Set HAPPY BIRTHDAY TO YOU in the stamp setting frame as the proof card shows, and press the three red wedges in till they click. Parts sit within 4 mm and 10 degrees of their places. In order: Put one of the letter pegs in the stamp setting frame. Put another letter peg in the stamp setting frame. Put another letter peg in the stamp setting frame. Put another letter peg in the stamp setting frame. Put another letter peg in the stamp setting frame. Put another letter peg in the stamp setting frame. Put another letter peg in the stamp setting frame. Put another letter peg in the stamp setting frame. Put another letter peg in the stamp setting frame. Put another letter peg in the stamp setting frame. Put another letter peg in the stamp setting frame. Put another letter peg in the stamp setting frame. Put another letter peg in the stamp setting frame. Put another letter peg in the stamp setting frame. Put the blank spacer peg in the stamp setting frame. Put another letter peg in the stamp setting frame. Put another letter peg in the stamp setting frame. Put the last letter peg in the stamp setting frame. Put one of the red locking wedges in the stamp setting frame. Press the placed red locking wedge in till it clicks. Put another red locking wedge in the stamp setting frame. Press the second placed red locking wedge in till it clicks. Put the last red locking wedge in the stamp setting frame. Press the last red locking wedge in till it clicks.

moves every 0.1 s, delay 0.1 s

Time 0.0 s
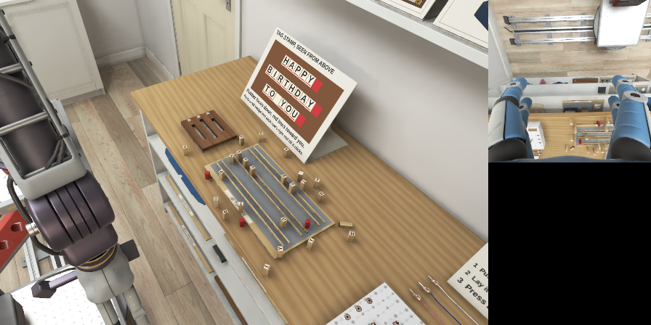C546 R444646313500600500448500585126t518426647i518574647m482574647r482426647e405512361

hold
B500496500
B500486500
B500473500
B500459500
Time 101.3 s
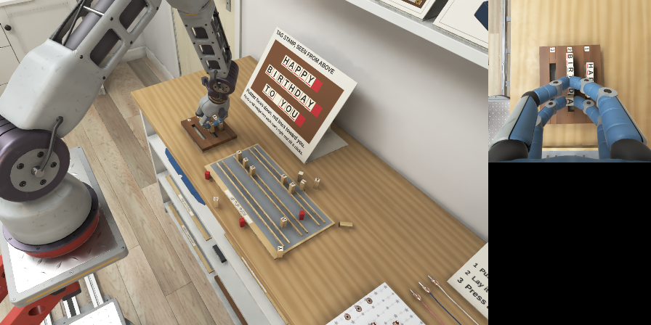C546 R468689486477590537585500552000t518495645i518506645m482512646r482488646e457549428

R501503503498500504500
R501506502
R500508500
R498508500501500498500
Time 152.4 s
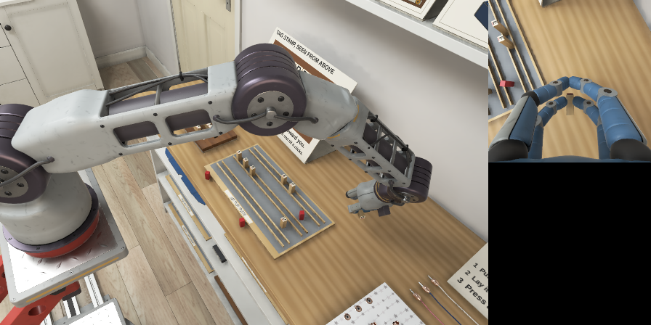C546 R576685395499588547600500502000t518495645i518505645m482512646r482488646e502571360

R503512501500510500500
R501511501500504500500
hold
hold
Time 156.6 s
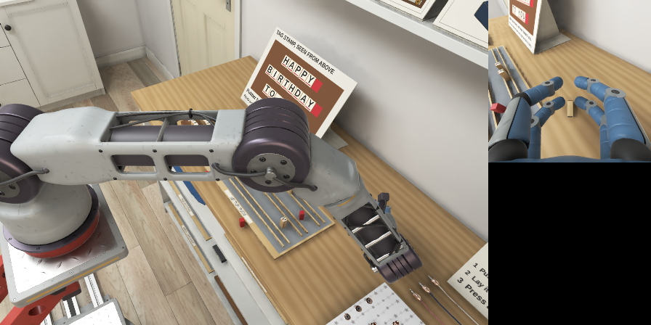C546 R576685390511548587599500488019t518482646i518517646m482517646r482483646e505587341

R500501500
hold
R500501500
hold
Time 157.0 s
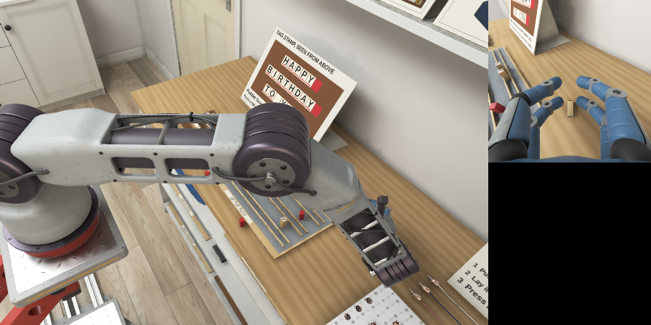C546 R576686390511547587599500487021t518481646i518519647m482518647r482482646e505588341

R500505499
R500513498500501500500
R500520497
R499523498500501500500
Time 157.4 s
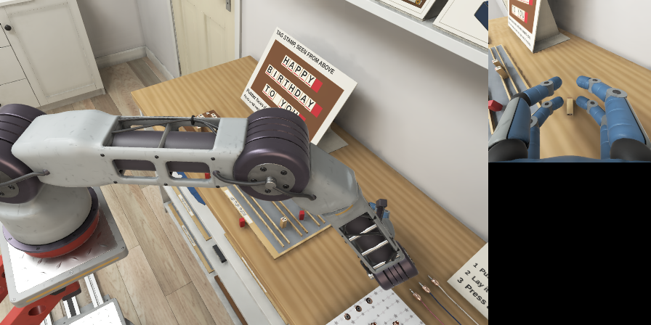C546 R577690389512547587599500487021t518481646i518518647m482518647r482482646e506592341

R499522499
R500519500
R500514500
R500510500
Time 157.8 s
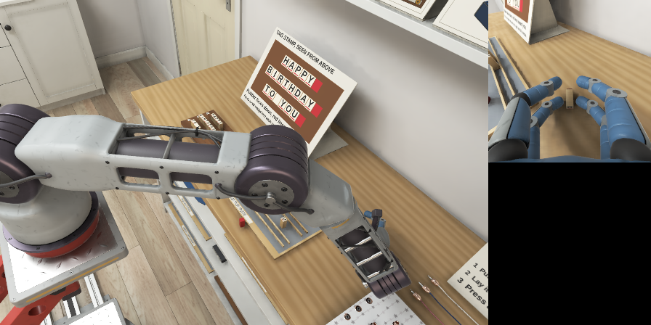C546 R576698389512547587599500486021t518481646i518518647m482518647r482482646e506599341

R500506500
hold
hold
R499501500m500502501r500500501
R499499500t500501500i500498500m500500501r500501501
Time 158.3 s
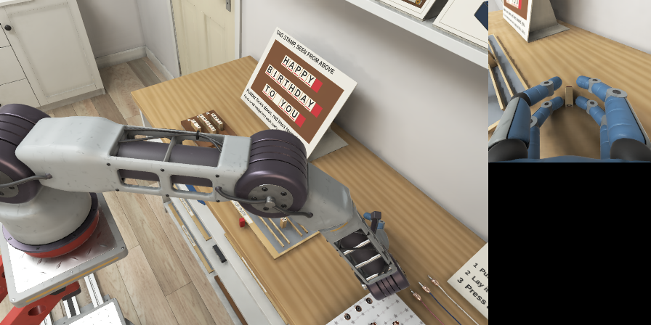C546 R577699389512547587599500486021t518481646i518518647m482517646r482481646e506600341

R500498500t500505500i500495500m500496500r500504500
R500499500i500495500m500495500r500505500
Rt500505500i500494500m500494500r500506500
Rt500505500i500494500m500495500r500505500
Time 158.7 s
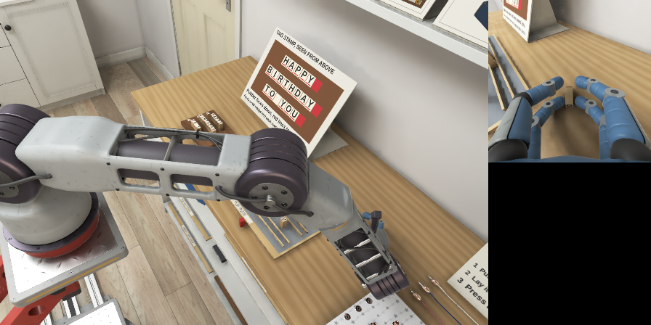C546 R576699389512547587599500486013t518486646i518514647m482514647r482485647e506599341

Rt500505500i500494500m500495500r500506500
Rt500505500i500494499m500500499r500500499
Rt500505500i500494500m500500499r500500499
Rt500505500
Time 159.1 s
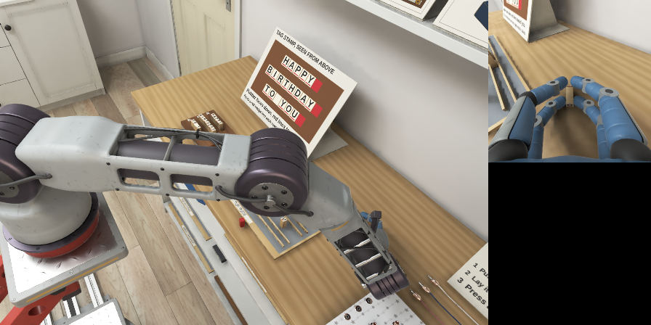C546 R576699389512547587599500486000t518492646i518507647m482513647r482486647e506599341

Rt500501500i500498499m500495499r500505499
R500498500t500505497i500492495m500489496r500512496
R500492500t500509494i500485491m500482492r500518492
R500482500t500512493i500482490m500479490r500521490
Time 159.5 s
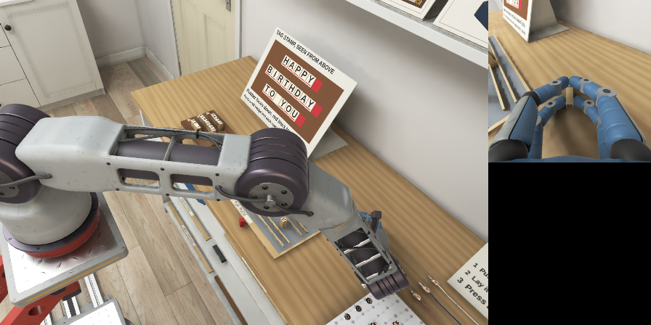C546 R576698389512547587599500486000t518493646i518505646m482512647r482488647e506598341

R501466501498500500500r500521490
R500455502495500501500
R500460506485500502500
R499476511474500504500
